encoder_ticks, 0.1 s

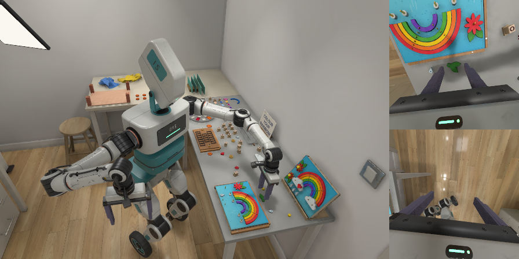R joints 142 83 -113 113 107 -114 72, 330 -420 233, 0 0 -100, -64 -77 0, 128. L joints 89 21 -93 54 -89 87 -97, 609 185 49, 0 0 -100, -76 65 0, 64. Torso joints 301. Base. Camera 859 -707 1064, -51 63 -59, 77 64 2
3669,2995,757,3328,3270,750,2866,128,3065,2286,995,2664,1038,3040,944,64,301,0,0,2048

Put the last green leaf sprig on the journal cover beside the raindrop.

3669,2995,757,3328,3270,750,2866,128,3063,2288,994,2667,1036,3037,946,64,301,0,0,2048
